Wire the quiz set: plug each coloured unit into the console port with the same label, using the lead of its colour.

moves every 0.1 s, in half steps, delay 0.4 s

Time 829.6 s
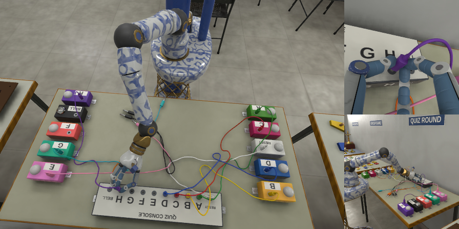C561 R452695279457545422412499548009t500483646i510507642m497507641e465608383

R500500500500500500500
Rt501525485m505482492
hold
hold
R500500500500500500500t501525485i481482485m504482492
hold
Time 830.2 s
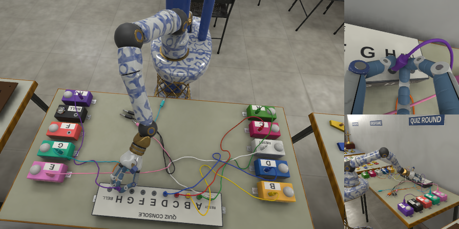C561 R452695279457546423413499548009t500482646i510507642m497507641e465608383

Rt501526485i482482485m503482493
Rt501526484m502482492
Rt501526484m502482493
R500500500t501526484m501482493
Rt501526484m500481494
Rt501526484
Rt502527484m499481495
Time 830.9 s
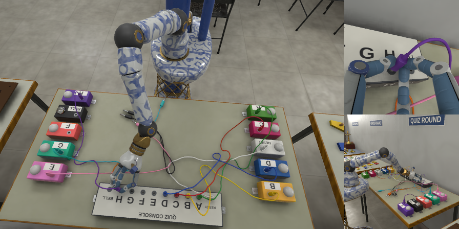C561 R452695278456546422413499549009t500482646i510507643m497506641e465608383

Rt501517492i488490492m502491497
R504504504t500503499i498498499m500498500
R506508504502500498500t500499500i501500500m499500500
Rt500499500i501500500m499501500
Rt500499499i501500499m498501499
Rt500498499i501500499m497501500
Rm497501500
Rt500499500i500500499
Rt500501500
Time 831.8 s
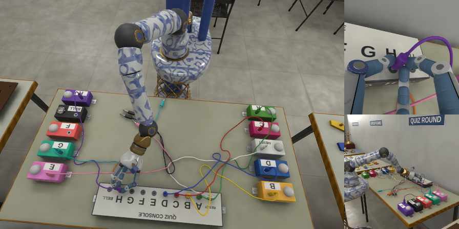C561 R452696279456546423413499549013t500480647i512508644m496507642e465608382

R498498502
R498492502502500498500i499499500
R498482500506500496500
R498472500512500494500i499500500
R498464500518500490500
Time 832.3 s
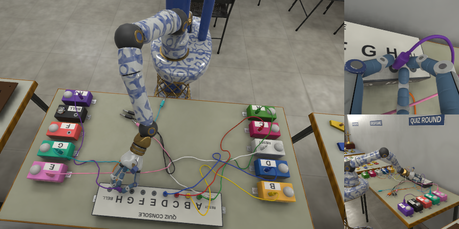C561 R452696279457547423413499549017t500478646i514509643m493508642e465608382

R500460500522500486500
R500466498522500486500
R502476494518500488500t500503501i503501504m494499505
R502486490i503500504
R502494492504500496500t500504501i501500503m496499504
